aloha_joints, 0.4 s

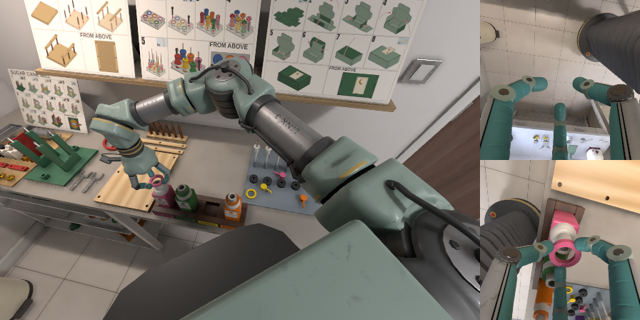R joints 95 -3 -109 73 -105 87 -79, 508 87 195, 0 0 -100, 61 -79 0, 37, tips 0 -18 146, 25 16 146, -28 17 146. L joints 14 130 14 103 -93 134 -117, 269 425 584, 0 0 -100, 5 -100 0, 40, tips 0 28 146, 24 -14 146, -24 -14 146. Torso joints 460. Head -25 50. Camera 95 -30 691, 58 -28 -77, -43 -90 0
[0.242, 2.274, 0.250, 1.793, -1.620, 2.333, -2.044, 0.28, 0.000, 0.028, 0.146, 0.024, -0.014, 0.146, -0.024, -0.014, 0.146, 1.659, -0.061, -1.898, 1.275, -1.828, 1.517, -1.378, 0.26, 0.000, -0.018, 0.146, 0.025, 0.016, 0.146, -0.028, 0.017, 0.146, 0.460, -0.443, 0.873]

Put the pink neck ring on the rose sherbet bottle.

[0.243, 2.274, 0.250, 1.793, -1.620, 2.333, -2.044, 0.28, 0.000, 0.028, 0.146, 0.024, -0.014, 0.146, -0.024, -0.014, 0.146, 1.651, -0.101, -1.916, 1.213, -1.815, 1.545, -1.416, 0.16, -0.001, -0.011, 0.143, 0.013, 0.011, 0.142, -0.013, 0.011, 0.141, 0.460, -0.442, 0.873]
